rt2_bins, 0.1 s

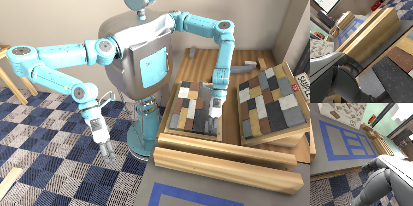R 380 -475 164, 0 0 -100, 91 -42 0, 96, tips 15 -12 123, 21 106 124, 4 106 125. L 555 -41 55, 0 1 -100, -51 86 1, 75, tips 15 -2 125, 21 -92 126, 4 -93 125. Base. Camera 812 -577 715, -58 47 -67, 69 71 -10

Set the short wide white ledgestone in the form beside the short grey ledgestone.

0 128 128 128 128 128 128 0 128 128 128 128 128 128 128 128 128 124 140 132 128 128 142 50 128 128 128 128 128 128 128 128 128 128 128 128
